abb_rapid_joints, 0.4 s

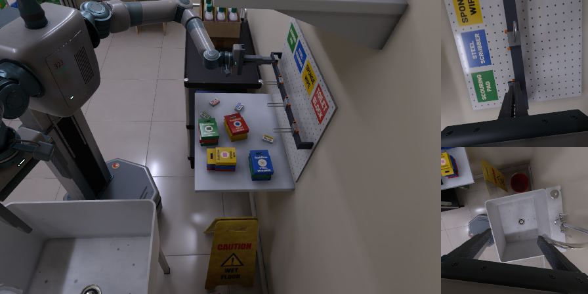R joints 2 114 21 118 -58 97 -146, 386 -462 406, 0 0 -100, 0 -100 0, 128. L joints 69 64 -87 114 -19 -71 11, 751 461 274, 94 34 0, 0 0 -100, 3. Torso joints 767. Base. Camera 803 -638 974, -13 61 -78, 96 28 7
T_ROB_R: MoveAbsJ [1.9,113.8,21.0,118.3,-58.0,97.0,-145.5], vmax, fine, tool0;
T_ROB_R: g_MoveTo 128.0;
T_ROB_L: MoveAbsJ [69.3,63.8,-87.1,113.5,-18.6,-71.2,11.4], vmax, fine, tool0;
T_ROB_L: g_MoveTo 3.2;
Set_torso [766.9];
Set_base [0.0,0.0,0.0];

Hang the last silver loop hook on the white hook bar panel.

T_ROB_R: MoveAbsJ [1.8,113.9,21.0,118.3,-58.0,97.0,-145.5], vmax, fine, tool0;
T_ROB_L: MoveAbsJ [68.4,63.7,-87.1,112.9,-19.5,-70.8,12.1], vmax, fine, tool0;
T_ROB_L: g_MoveTo 0.2;
Set_base [0.1,0.0,0.0];
